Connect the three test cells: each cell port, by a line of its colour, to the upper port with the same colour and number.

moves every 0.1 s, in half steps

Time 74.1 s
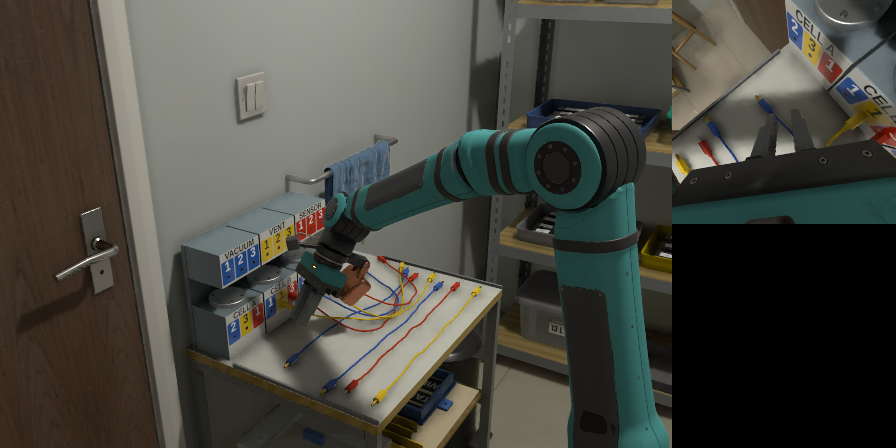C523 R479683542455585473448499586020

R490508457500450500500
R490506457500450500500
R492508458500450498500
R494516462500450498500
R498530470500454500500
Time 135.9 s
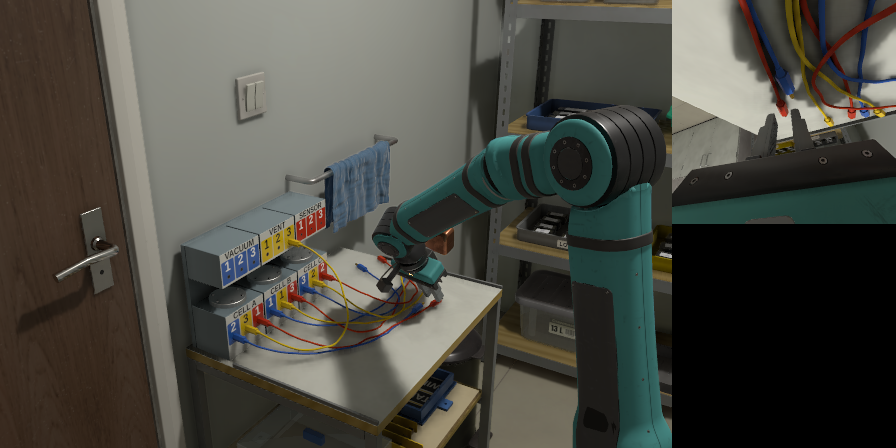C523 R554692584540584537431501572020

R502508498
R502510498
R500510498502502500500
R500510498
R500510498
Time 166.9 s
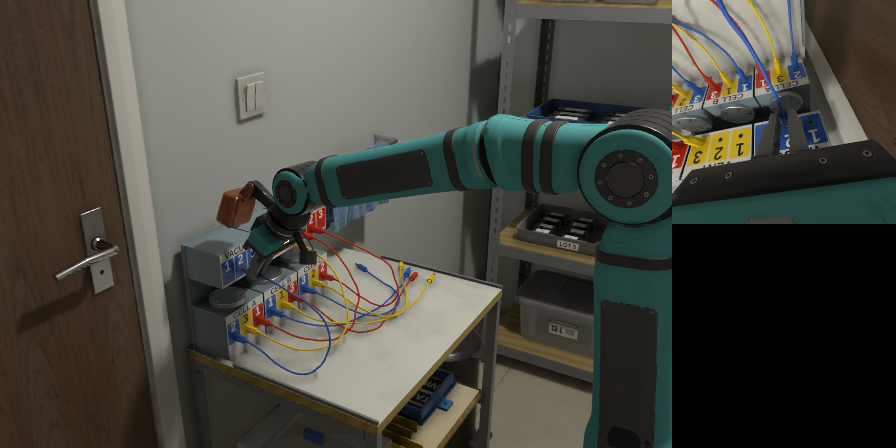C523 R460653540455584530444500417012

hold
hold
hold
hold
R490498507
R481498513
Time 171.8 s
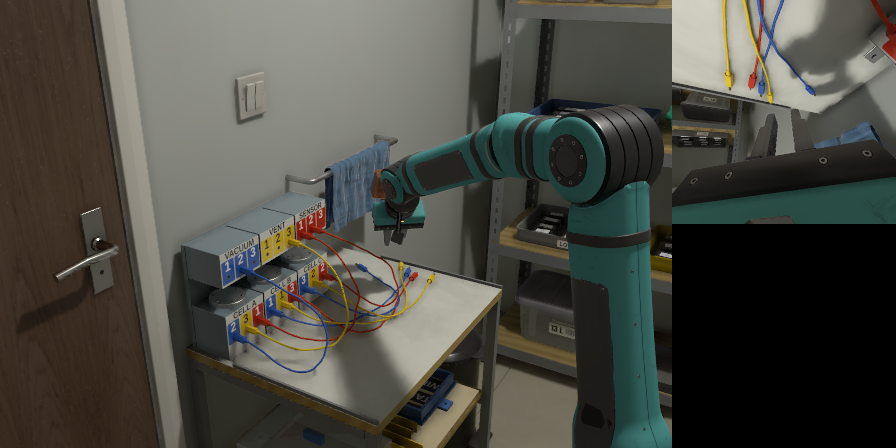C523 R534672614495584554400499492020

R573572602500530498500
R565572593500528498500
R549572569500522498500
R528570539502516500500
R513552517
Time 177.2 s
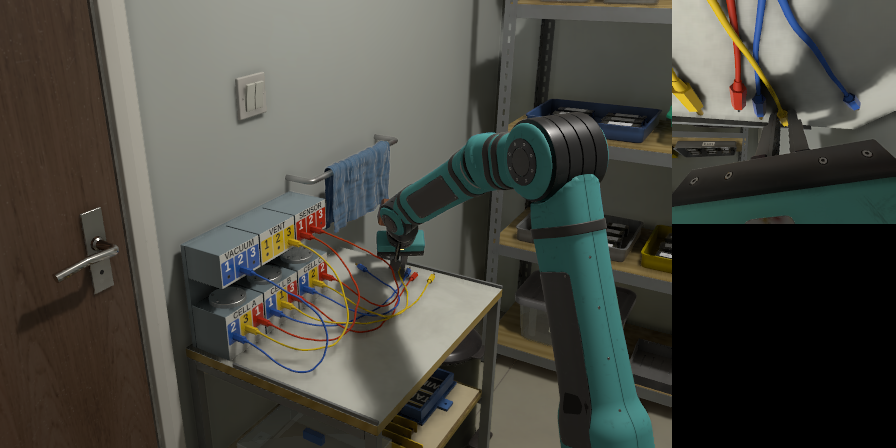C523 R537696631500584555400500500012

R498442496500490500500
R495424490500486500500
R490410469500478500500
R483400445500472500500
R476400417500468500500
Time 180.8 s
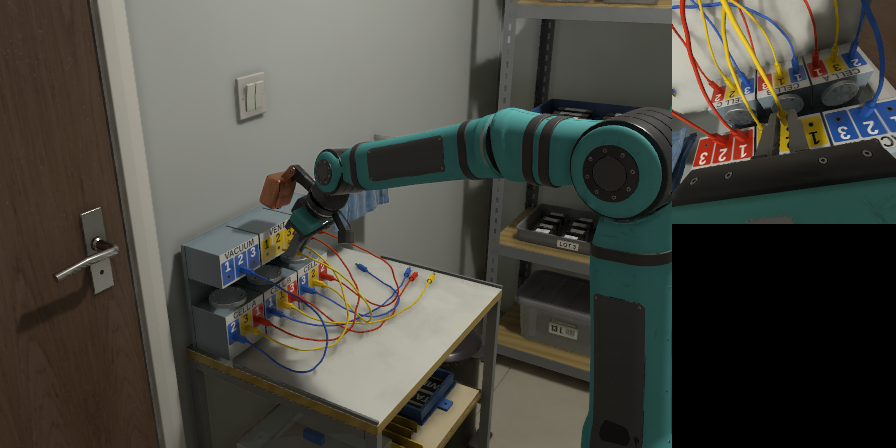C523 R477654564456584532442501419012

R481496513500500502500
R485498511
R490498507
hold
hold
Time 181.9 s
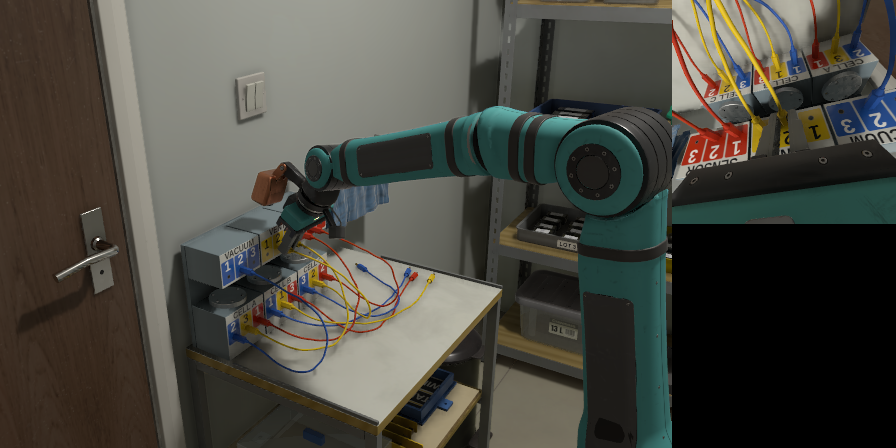C523 R473653566457585530442500419012

hold
hold
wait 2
R479502513508502508500
R477502515509502512500
hold
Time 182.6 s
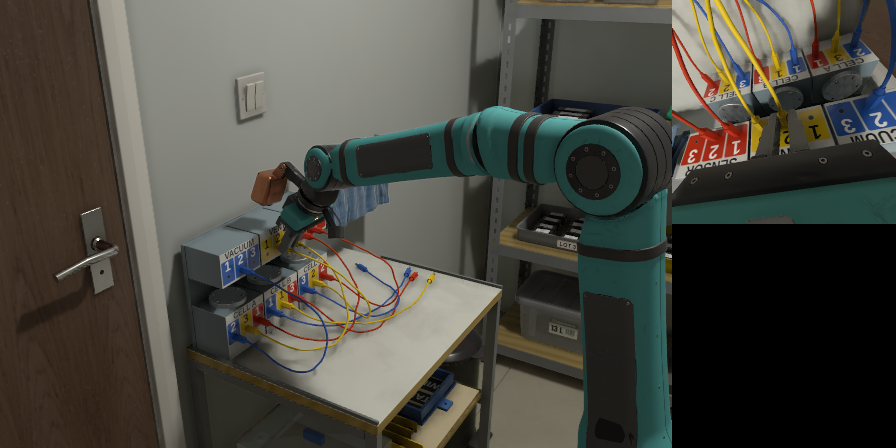C523 R473653566456584531442500419012

hold
hold
hold
hold
hold
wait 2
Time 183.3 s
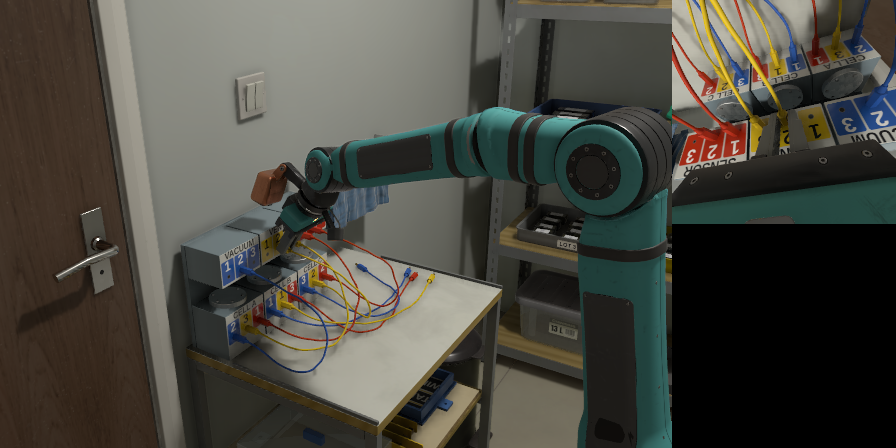C523 R473653567455583532442500419012

hold
R490500505
R498500500
R502500496
R504500494
R506500494
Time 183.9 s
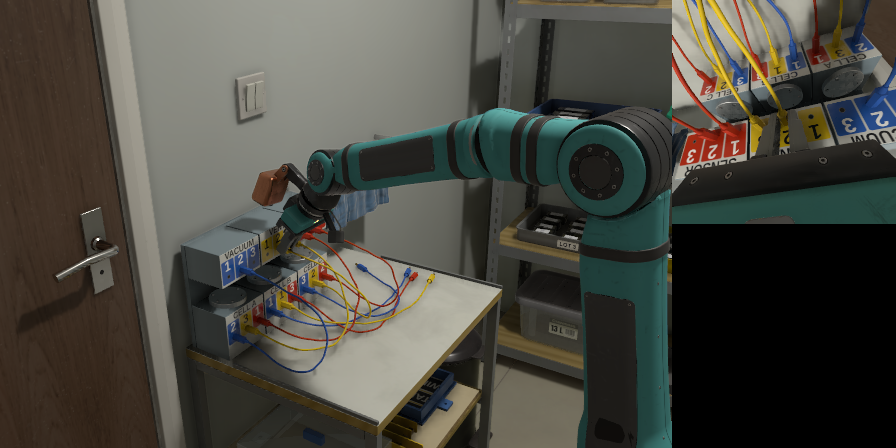C523 R472654567453582534442500419012

hold
hold
R504496494500500500510
R506490494500500500508
R506482494
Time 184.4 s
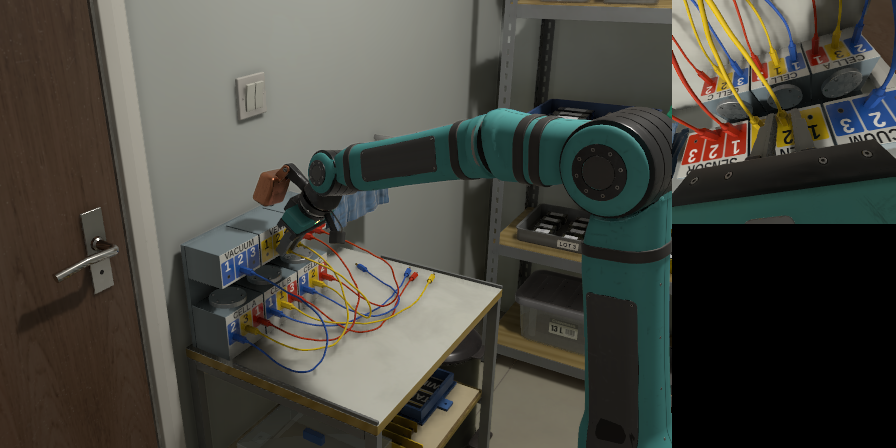C523 R473653566453581534442500419020

R504478496
R510472495500502500500
R521466487500504500500
R541462478500506500500
R561464475502510502500
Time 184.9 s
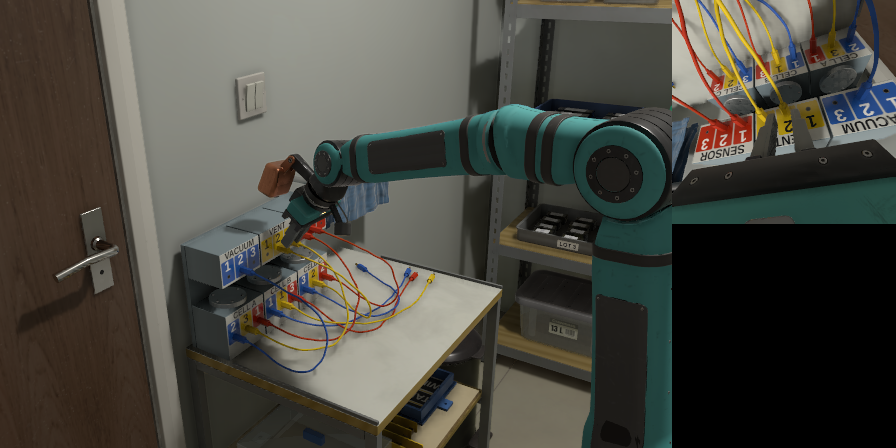C523 R477647564454581535440500420020

R580476506502514502500
R590492549502516502500
R588506589502516502500
R583518610502516502500
R578524618502516500500
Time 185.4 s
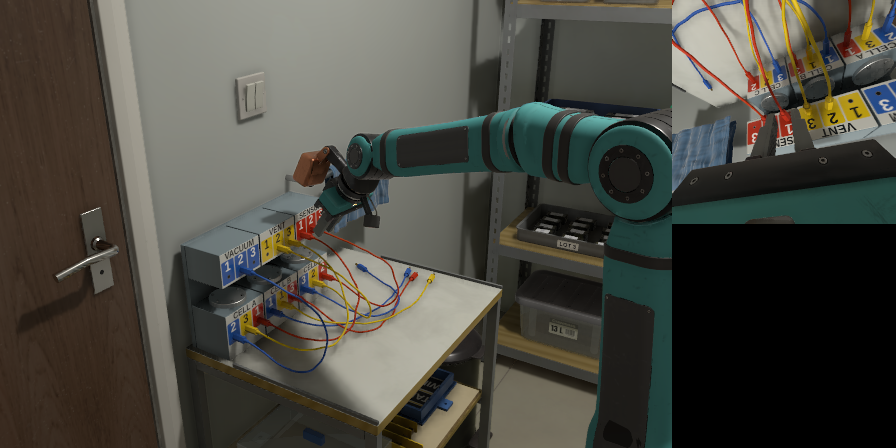C523 R494647577456580541432500427020

R574528622502518500500
R568534624502518500500
R562542625504518502500
R554550625504516502500
R548556625504516502500
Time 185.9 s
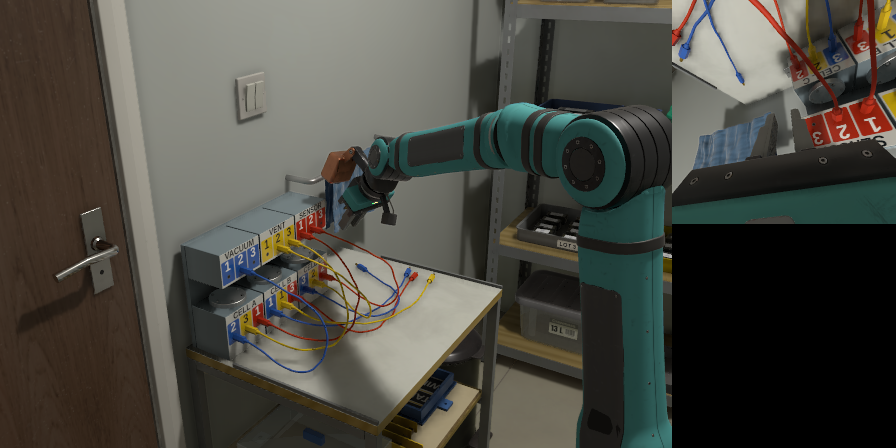C523 R507656602460579546423499436020

R544560624504516500500
R542564622504516500500
R538574612504516500500
R533588598504514500500
R523604569502512500500
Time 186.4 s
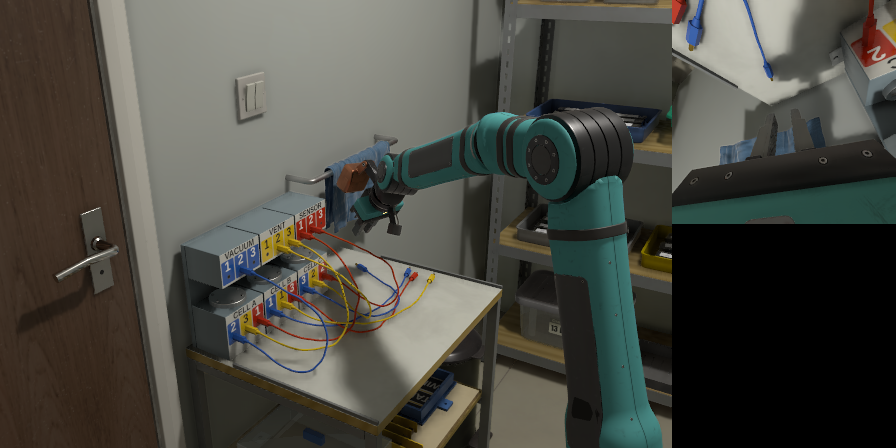C523 R515671626465578552417500444020

R514616541
R505608516
R504592504502502500500
R502560500
R500536498
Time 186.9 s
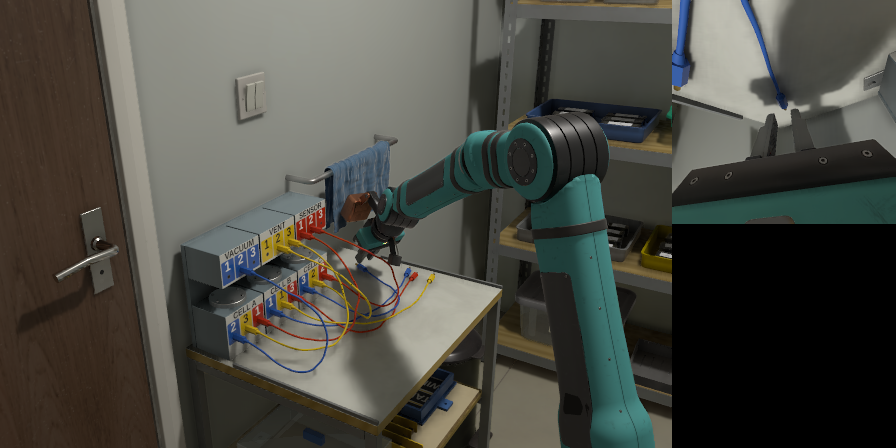C523 R516690630466578553416500446020

R500514498
R500506496
R500500498
hold
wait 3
R498498500
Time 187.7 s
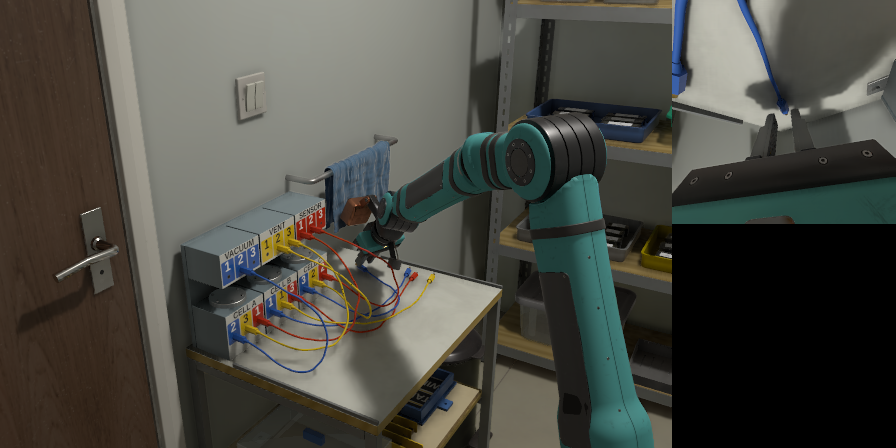C523 R516692630467578553416500446020

R496502502
R496506502
R498510500
R498510498
R500512498
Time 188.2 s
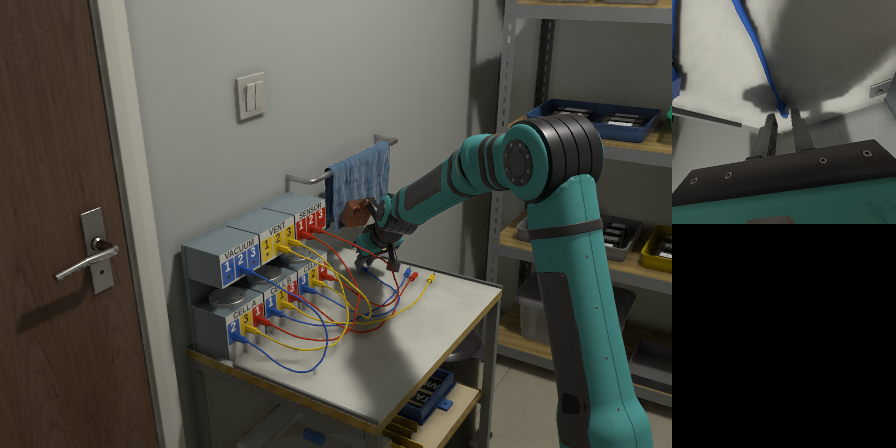C523 R515694630466578553416500446020

R500512498
R500512498
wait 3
R500498498
hold
hold
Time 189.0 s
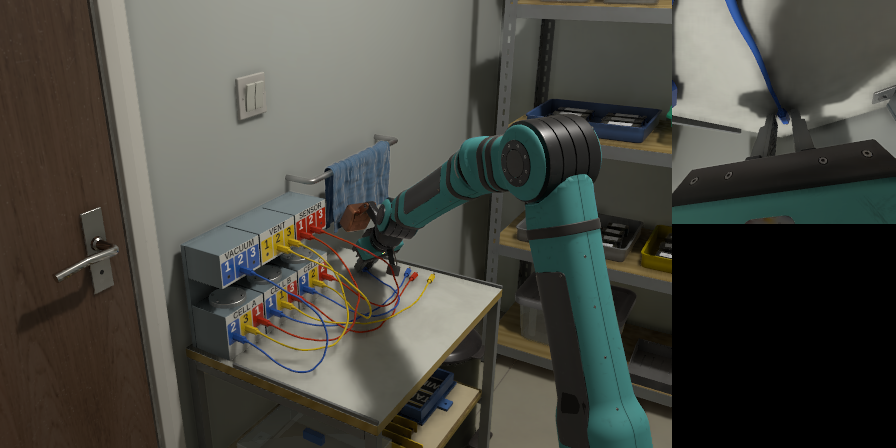C523 R515697630467578553416500446020

R500498498500500500480
hold
hold
hold
R500488498
R500474498
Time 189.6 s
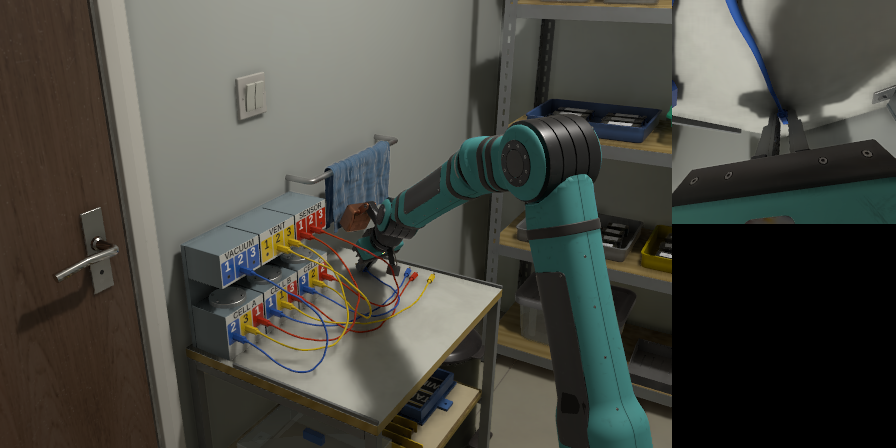C523 R515696630466578553416500446012

R500454498500498500500
R500438498
R498418494500496502500
R499396488500494502500
R500384468500492500500
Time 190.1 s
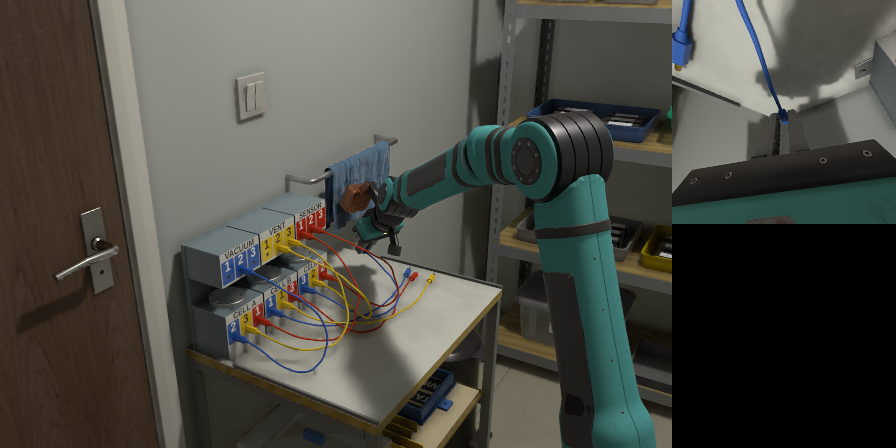C523 R515681629465578552417500444012

R499388442500490500500
R498402414500490500500
R499422392500488500500
R500438378500488500500
R499446370500486500500
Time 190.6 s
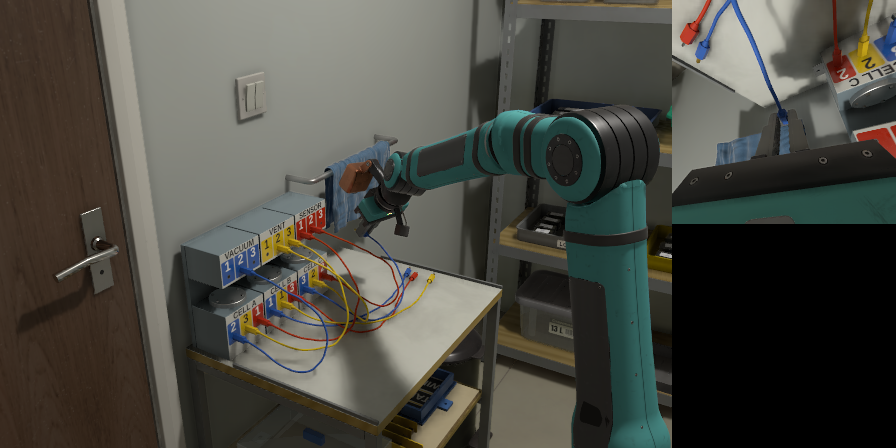C523 R515665613461578550421500439012

R499450368500486500500
R499450368500486500500
R497452370500486500500
R493452369498486500500
R483458371498488500500
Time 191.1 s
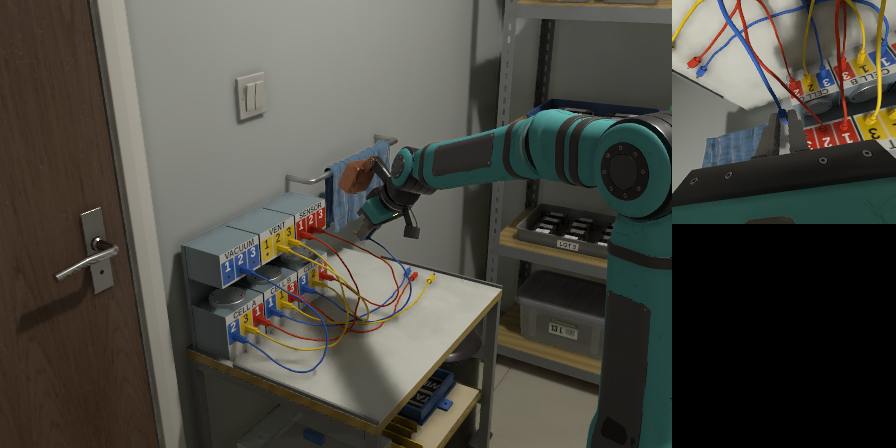C523 R514655584456577546428500431012

R469464370498486500500
R450472375500486500500
R436480381500486500500
R422486386500486500500
R413492391498486502500
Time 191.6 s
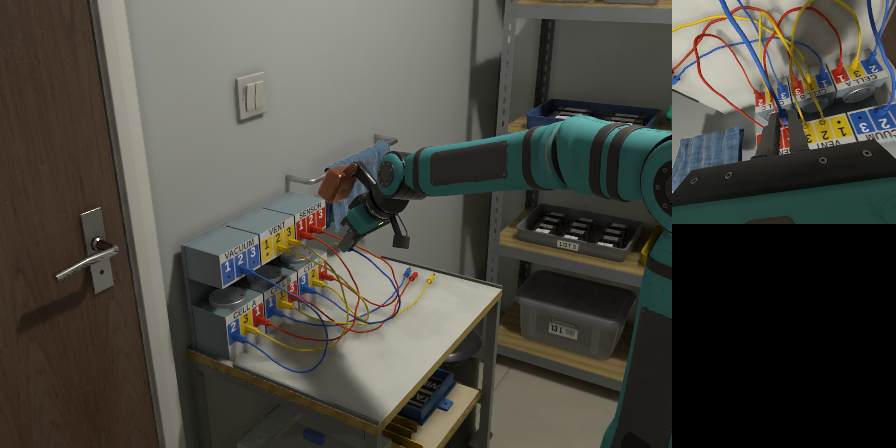C523 R503650560453578542434501424012

R409494395498486502500
R407498397498486502500
R405500407500486500500
R402504427500488500500
R406510457500490500500
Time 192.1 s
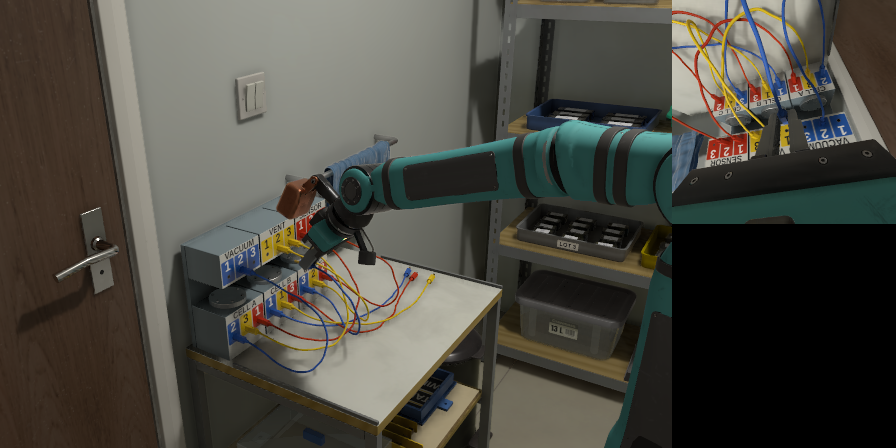C523 R483650541449578537442501419012

R416514492500492502500
R437514513
R461508516
R481504511
R492500506
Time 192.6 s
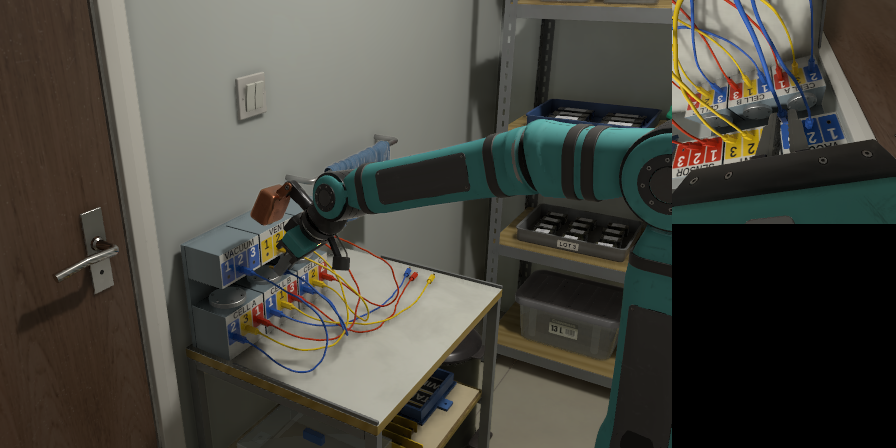C523 R473653543448577536444500417012

hold
hold
hold
hold
R486496509
R471496521
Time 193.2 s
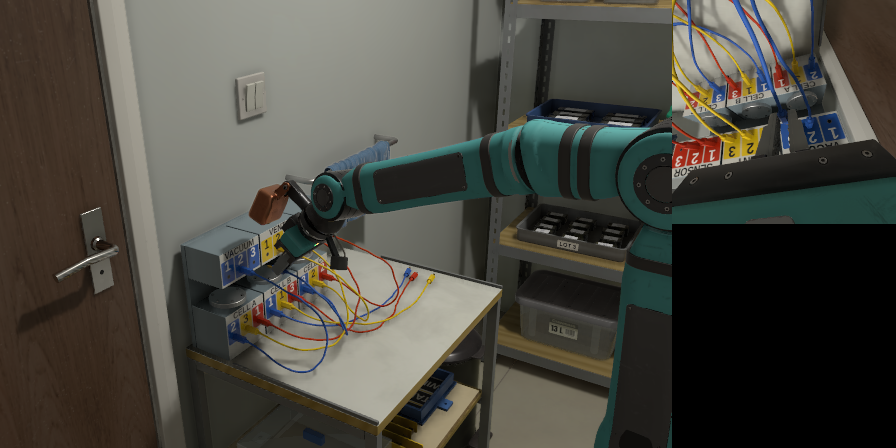C523 R471653544448577536444500417012

R463498526
R465500524
R473498519
R477496515
R481496511
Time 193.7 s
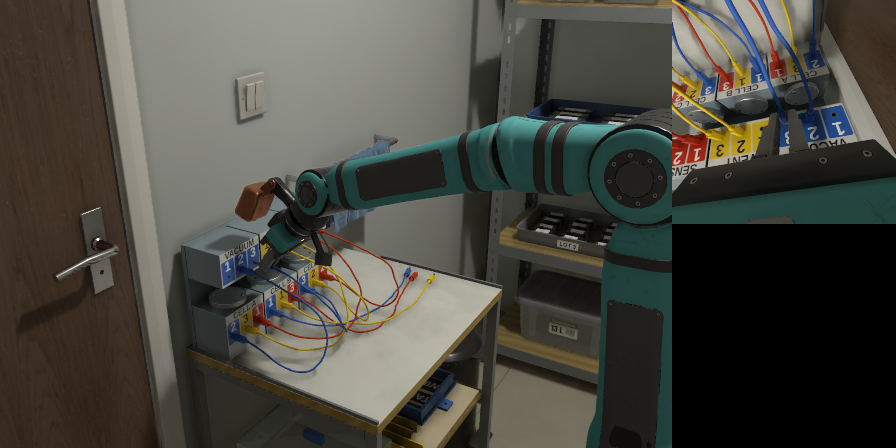C523 R465653548448577536444500417012

R483498511
hold
hold
R496498502500500502500
R496498502
hold
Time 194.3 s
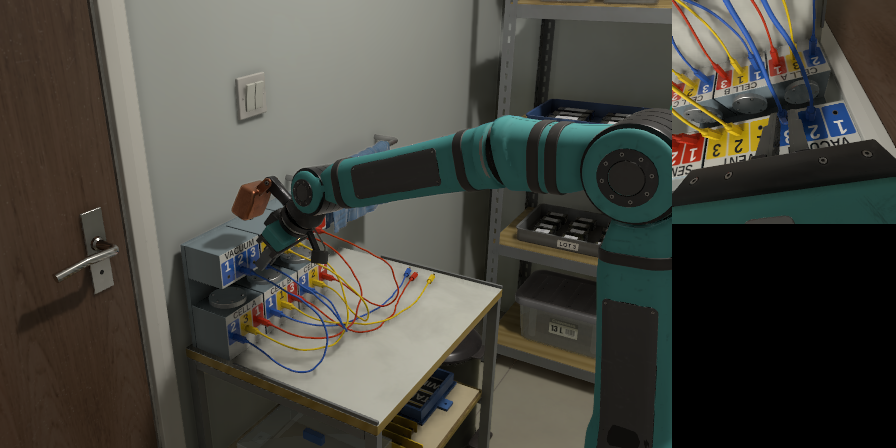C523 R463653549448578535444500417012

hold
R488498507
R481498513
R475498517
R473498517
R473498517
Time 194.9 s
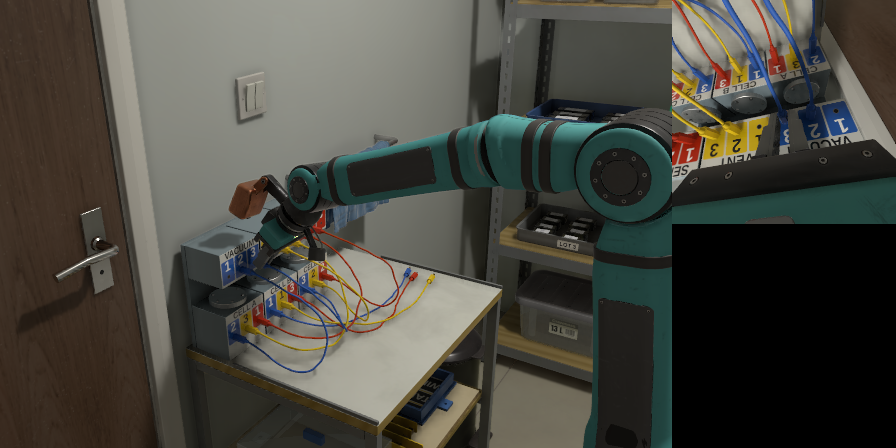C523 R462653550449579534444500417012

hold
hold
hold
hold
hold
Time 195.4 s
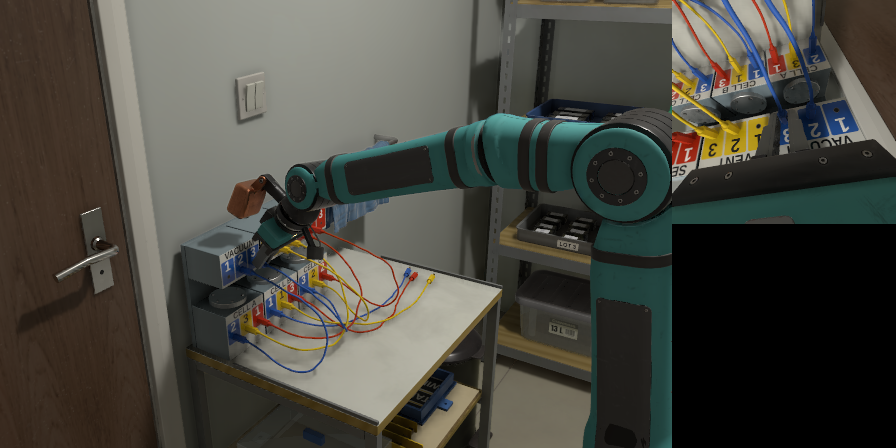C523 R462653550450580534444500417012

hold
hold
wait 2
R490498505
R498498500
R502498496
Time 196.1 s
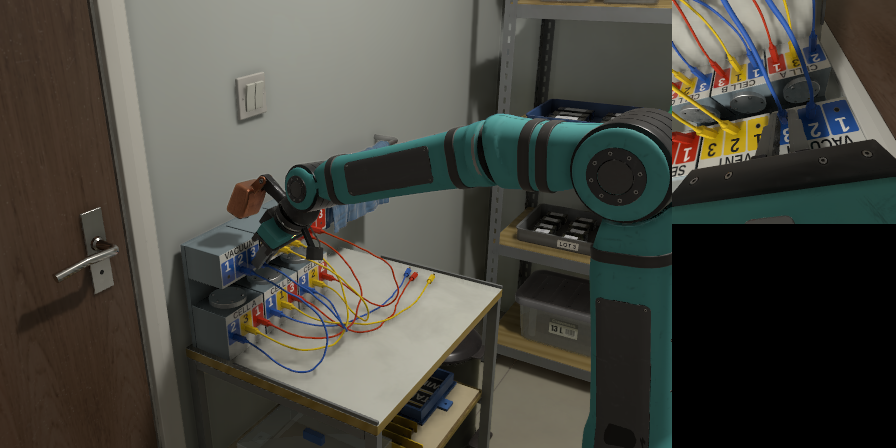C523 R462653550450580534444500417012

R504498494
R506498494
hold
hold
R504492494500500500510
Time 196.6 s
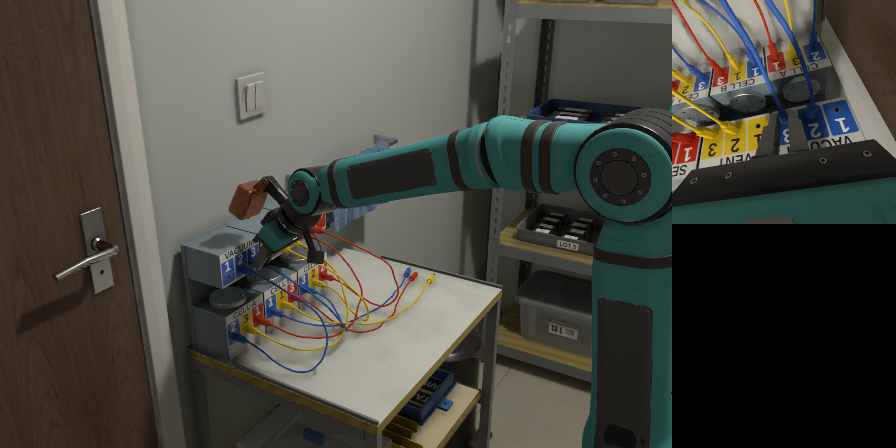C523 R462653550448577536444500417012

R506488494500500498508
R506482494
R506478498500502500500
R510472495498504500500
R521466489498508500500
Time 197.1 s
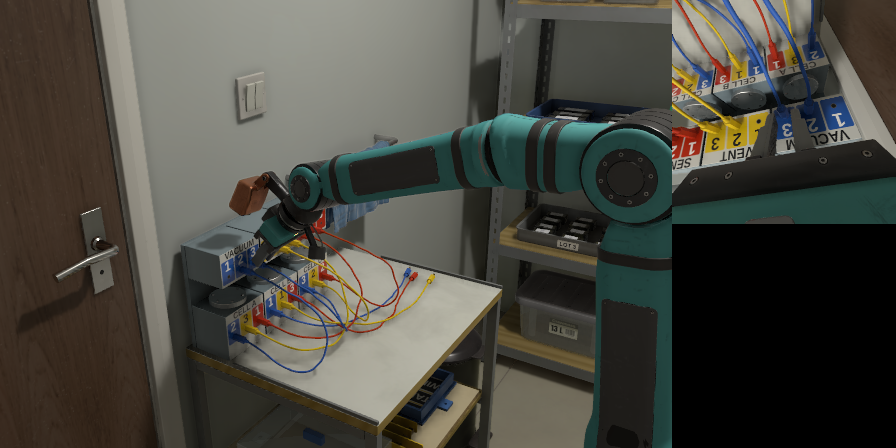C523 R463650549448578536443500418020

R539464478498516500500
R561464475500524500500
R586474492500532498500
R609484518498540498500
R620500548496544498500
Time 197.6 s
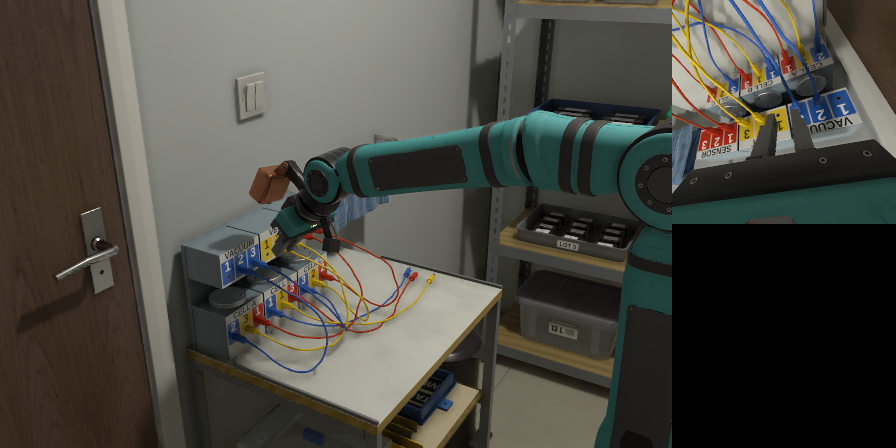C523 R473645547454578542432500427020

R623506570496544498500
R624514580498544496500
R624514584498544496500
R624516586498544496500
R622520586498544498500
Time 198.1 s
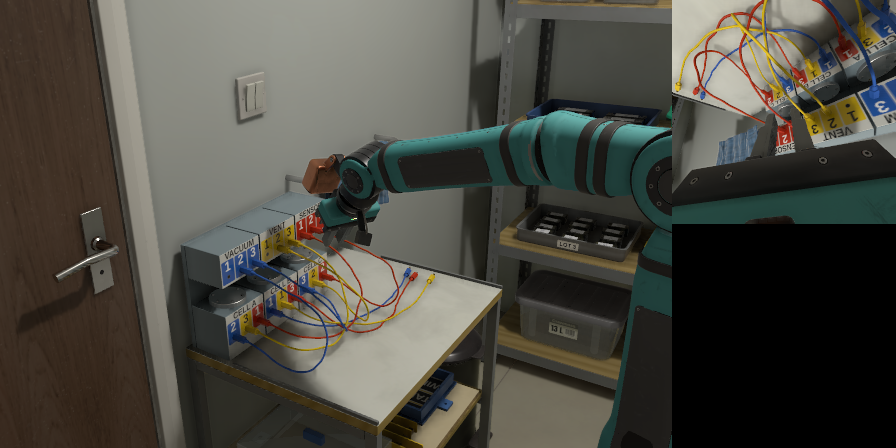C523 R500647563472580553411499454020

R620528588498544498500
R616538588498546498500
R610548588498546498500
R604560587496546498500
R598570585496544498500
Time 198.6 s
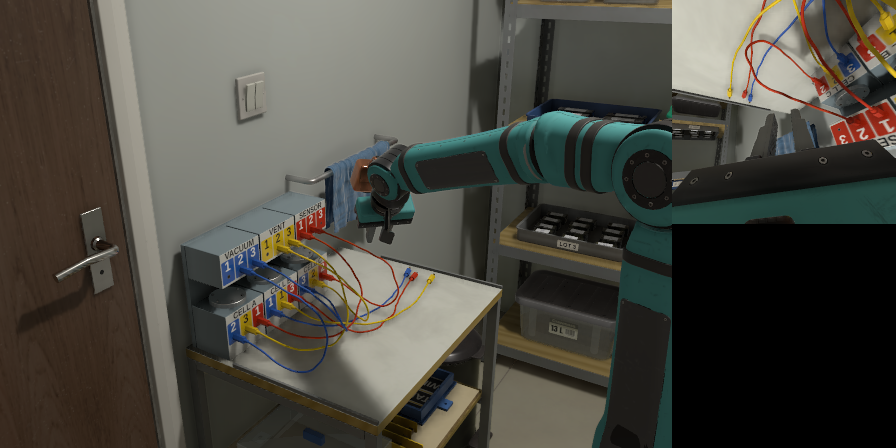C523 R523655581489582557401499483020

R594576585498544498500
R590580585498544498500
R590580585498544498500
R590582585496544498500
R588582583496544500500
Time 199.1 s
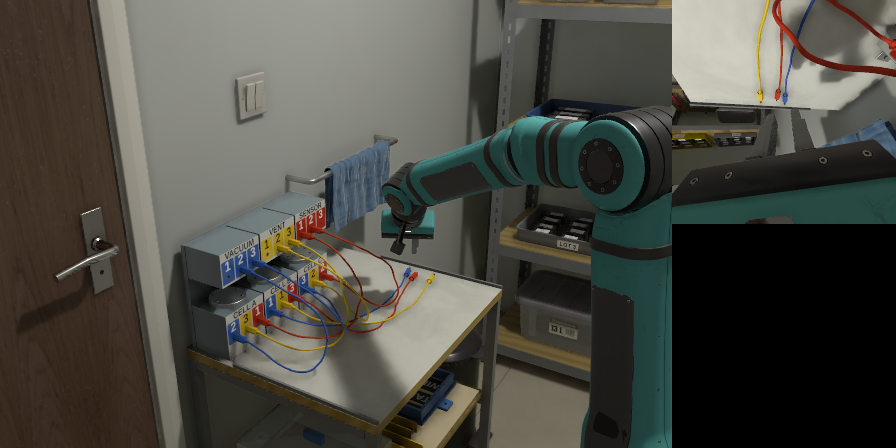C523 R541671598507583555401499514020

R584582578498542500500
R576580572498540500500
R557578553498532498500
R534572532498522498500
R515554513
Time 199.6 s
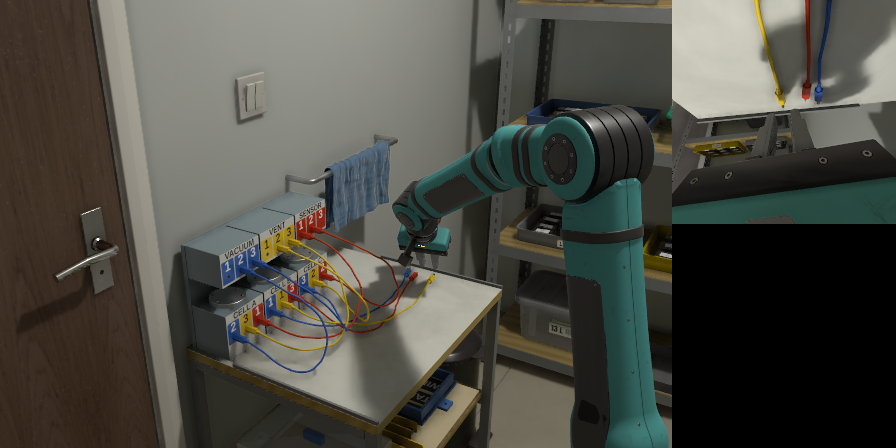C523 R555688612521584550408500538020

R506534502
hold
R500506498
hold
hold
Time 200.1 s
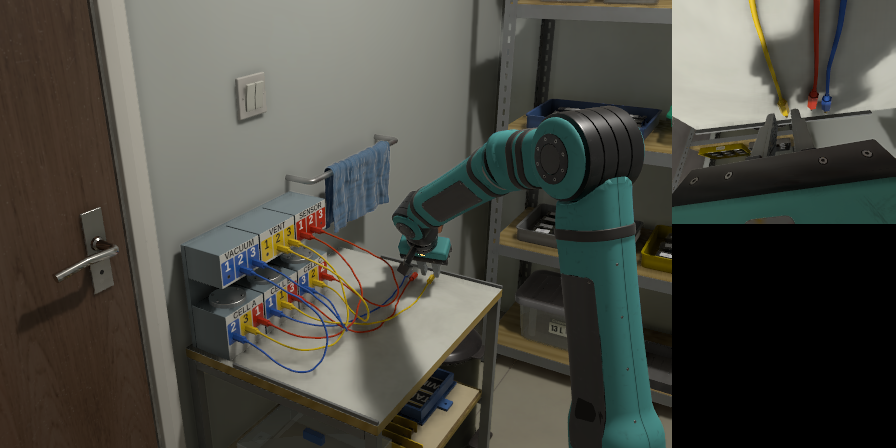C523 R556692612522584549408500540020

hold
hold
R500500498
R500504498
R500506498
R500508500
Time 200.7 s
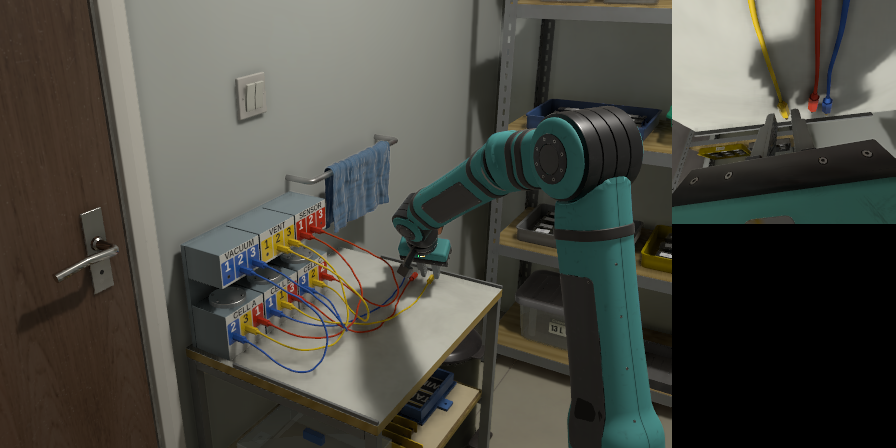C523 R556694612522584549408501540020

R500510500
R500510500
R498510498
R498508498502502500500
R498508498
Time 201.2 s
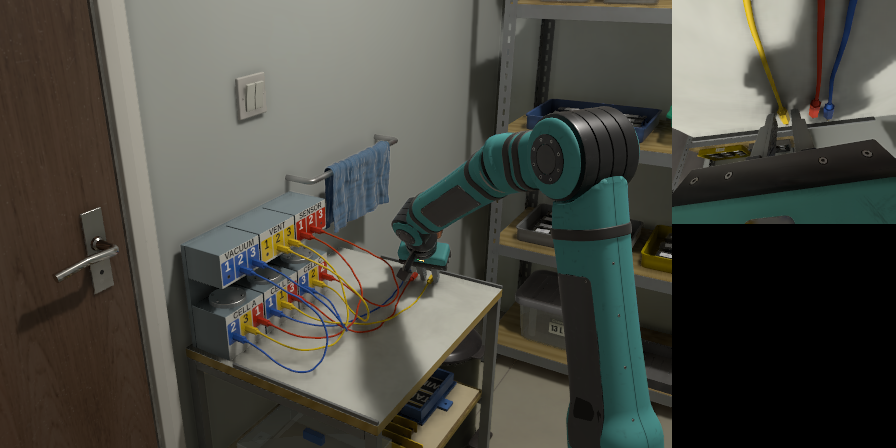C523 R556696612522584550409500541020

hold
hold
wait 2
R500496498500500500480
hold
hold
